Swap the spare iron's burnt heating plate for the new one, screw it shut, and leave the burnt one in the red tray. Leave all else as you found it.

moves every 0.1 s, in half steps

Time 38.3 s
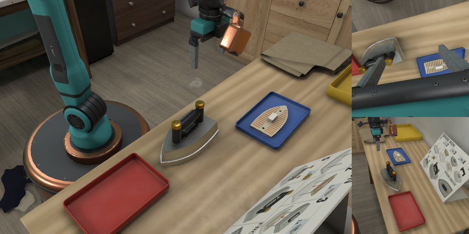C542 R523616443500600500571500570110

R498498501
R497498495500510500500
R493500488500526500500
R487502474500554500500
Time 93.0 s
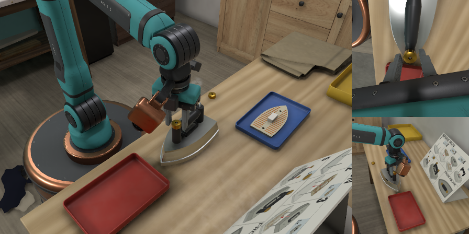C542 R499638396500600500588500453035

R498496501500656500500
R498498501502656500500
R498498501502656500500
R498498501502658500500
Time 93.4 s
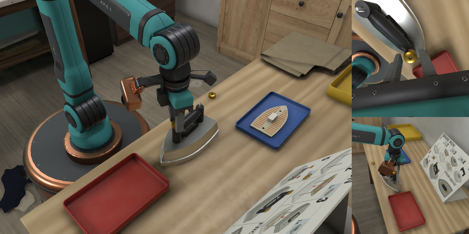C542 R499638396500600500525500403035

R500498502500658500500
R500498502500650500500
R500498500500612500500
hold
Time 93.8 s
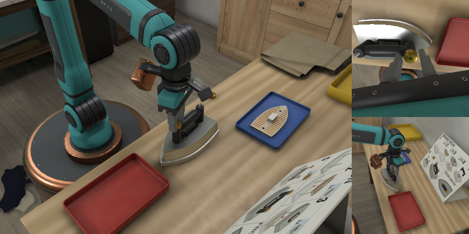C542 R499638396500600500453499412035

hold
hold
R498498501500502498500
hold
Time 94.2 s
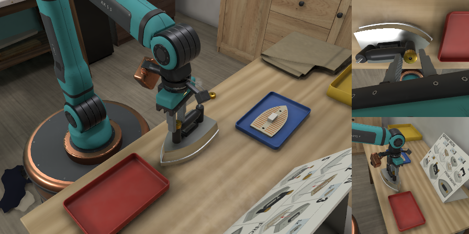C542 R499638396500600500447500415035

hold
R500496502500500500477
hold
hold
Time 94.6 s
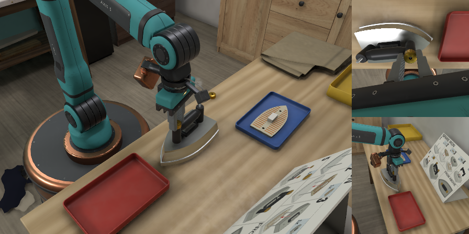C542 R499638396500600500447500415024

hold
R498498501500492500500
R498498501500454500500
R498498501500408500500
R498498501500370500500
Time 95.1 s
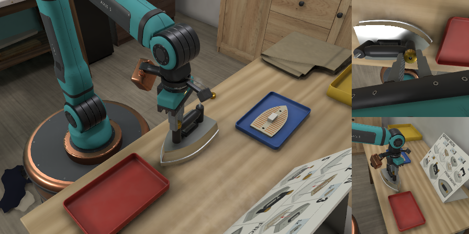C542 R499638396500600500463500407024

R498498501500352500500
R498498501500346500500
R498498501498344500500
R500498502498342500500
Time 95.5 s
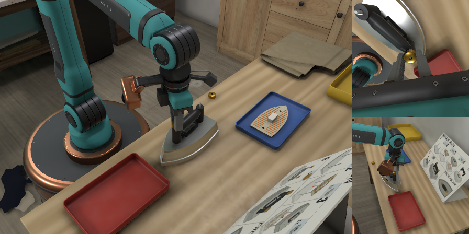C542 R499638396500600500541500409024

R500498502498342500500
R500498502498342500500
R498498501498342500500
R498498500498342500500
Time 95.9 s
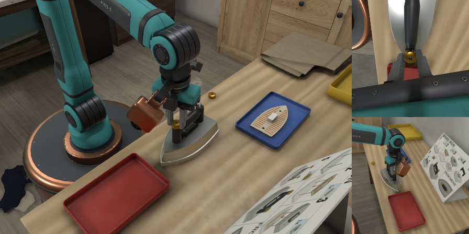C542 R499638396500600500595500469024

R498498500498342500500
R500498500500342500500
R500498500500342500500
R500498500500342500500
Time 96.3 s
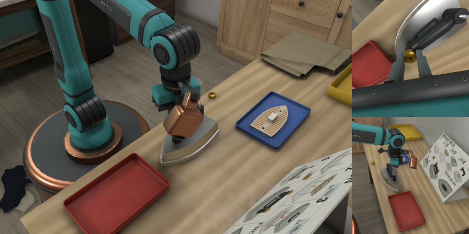C542 R499638396500600500587500550024

R500498502500344500500
R500498502500344498500
R500498502500342498500
R500498502500342498500
